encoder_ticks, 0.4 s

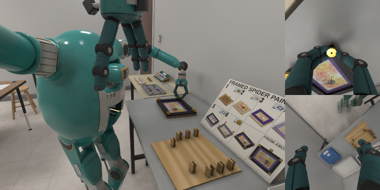R joints 95 80 -47 107 115 -115 -33, 370 -286 1195, 0 0 -100, 0 100 0, 126, tips 0 -75 146, 12 74 147, -12 74 147. L joints 4 87 -19 86 -90 66 -2, 316 601 803, 1 -2 -100, 100 2 1, 17, tips 0 17 145, 12 -18 147, -12 -16 146. Torso joints 484. Base. Camera 529 -545 1264, -39 84 -37, 91 42 -1
3132,2964,1510,3264,3358,735,1669,126,0,-75,146,12,74,147,-12,74,147,2099,3043,1830,3022,1025,2804,2028,17,0,17,145,12,-18,147,-12,-16,146,484,0,0,2048

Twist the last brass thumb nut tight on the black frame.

3122,2959,1504,3261,3353,740,1664,126,0,-75,146,12,74,147,-12,74,147,2104,3034,1822,3020,1014,2810,1461,2,0,8,141,12,-9,143,-12,-8,143,487,0,0,2048
